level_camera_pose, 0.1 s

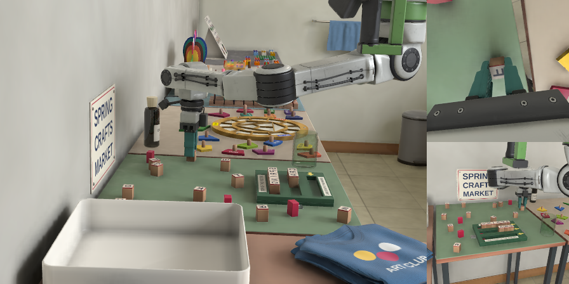R -51 480 1852, 0 100 0, 17 0 99, 24. Base. Camera 508, 1 24 97, 100 -3 0
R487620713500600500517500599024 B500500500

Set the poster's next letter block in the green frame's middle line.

R488618712500600500515500599000
